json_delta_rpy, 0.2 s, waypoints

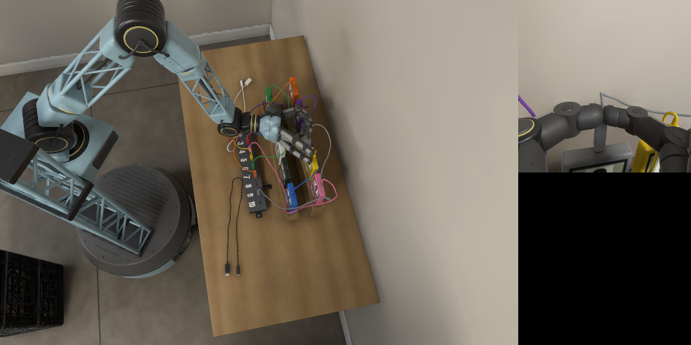R 431 -743 274, 32 -95 1, -95 -32 5, 0, tips 0 -13 158, 30 111 168, 0 6 160, -30 111 168. Base. Camera -185 -818 1420, 32 14 -94, 39 -92 0

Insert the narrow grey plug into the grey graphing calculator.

{"arm": {"position": {"x": 0.1, "y": -0.2, "z": -2.1}, "thumb": {"thumb_x": 0.0, "thumb_y": 2.0, "thumb_z": -1.0}, "index": {"index_x": 0.0, "index_y": 5.5, "index_z": -4.5}, "middle": {"middle_x": 0.0, "middle_y": -3.5, "middle_z": -2.0}, "ring": {"ring_x": 0.0, "ring_y": 0.2, "ring_z": -0.5}}, "base": {"forward": 0.3, "left": 0.0, "turn_left": 0.0}}
